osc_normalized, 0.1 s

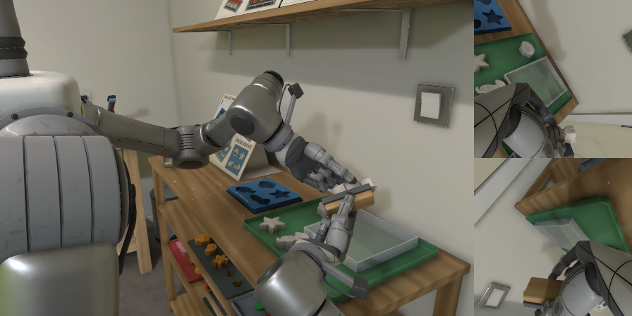R 539 -176 188, 76 26 59, 50 34 -80, 19, tips 15 27 133, 21 76 136, 7 49 68, -11 46 61. L 570 -146 219, 32 -87 -37, -56 -49 67, 15, tips 15 -28 133, 16 -72 135, 7 -48 68, -11 -47 60. Base. Camera 55 -554 480, 51 80 -31, 83 -55 -4

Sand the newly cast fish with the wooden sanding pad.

[-0.005, 0.005, 0.003, 0.000, 0.000, 0.000, 0.91, 0.000, 0.006, 0.000, 0.000, 0.000, 0.000, 0.000, 0.000, 0.000, 0.000, 0.000, 0.000, 0.006, 0.015, 0.035, 0.000, 0.000, 0.000, 0.99, 0.000, 0.000, 0.000, 0.002, 0.004, -0.010, 0.000, 0.000, 0.000, 0.000, 0.000, 0.000, 0.000, 0.000, 0.000]
